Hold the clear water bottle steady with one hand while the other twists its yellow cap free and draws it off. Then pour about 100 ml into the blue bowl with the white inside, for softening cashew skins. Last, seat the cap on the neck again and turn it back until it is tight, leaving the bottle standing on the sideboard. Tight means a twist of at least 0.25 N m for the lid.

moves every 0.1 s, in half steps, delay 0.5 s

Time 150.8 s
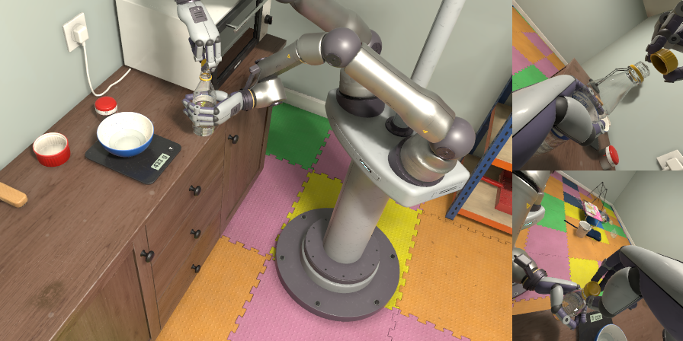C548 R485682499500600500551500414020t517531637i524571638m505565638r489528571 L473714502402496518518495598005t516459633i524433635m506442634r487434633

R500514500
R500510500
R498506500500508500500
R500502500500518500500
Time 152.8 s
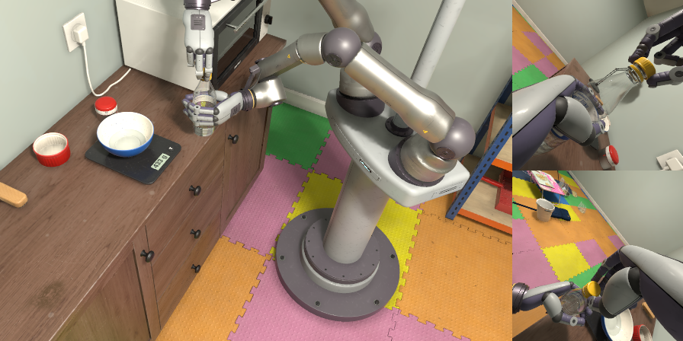C548 R484687497500600500507500400020t516531636i524571638m505565637r489528571 L473714502402496518519494598004t516459633i524433635m505442634r487434633

R502498500498570502500t505537484i498475489m500486493
R500498500500566502500t506539484i498474489m500485493
R502498500500564502500t506539483m500486493
R502500498498564500500m500487493
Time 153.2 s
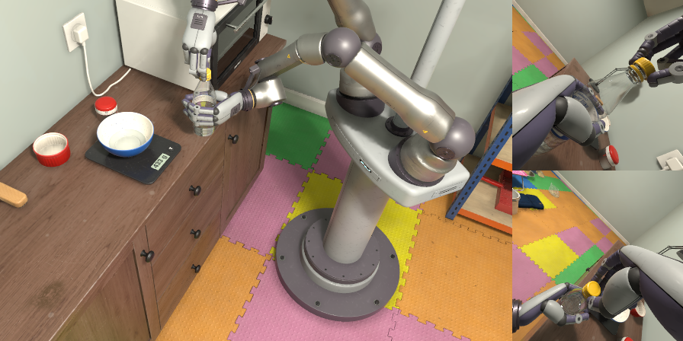C548 R484687497501600501479501402020t516531636i524571638m506564637r489528571 L473714502402496518519494598004t516459633i524433635m506442634r487434633

R502500498498570500500
R502500500500580502500
R502498500500588502500
R500500498500590502500
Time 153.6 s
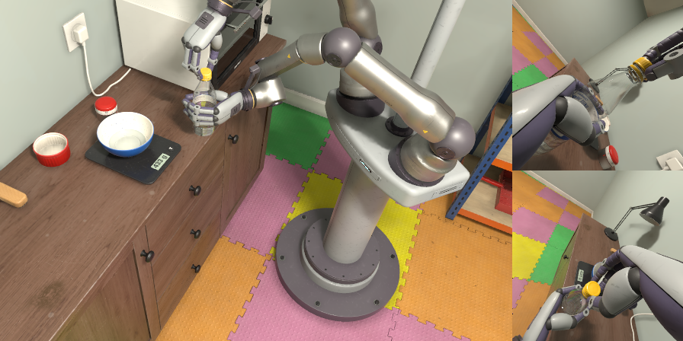C548 R484687498501600501426501433019t516531636i524571637m505563637r489528571 L473714502402496518519494598004t516459633i524433635m506442634r487434633

R500500498502592500500
R502500498502594500500
R504500500502592500500
R504500500502592500500
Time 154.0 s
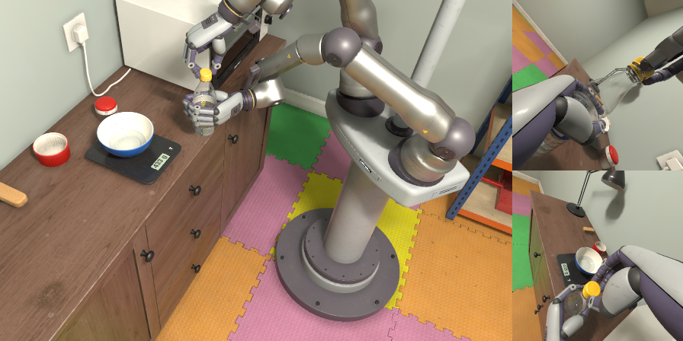C548 R485687498501600500402501481019t517531636i524571637m506563637r489528571 L473714502402496518519494598004t517459633i524433635m505442634r487435633

R504502498502586498500
R504502498500570498500
R502502500500548498500
R502502500502524498500
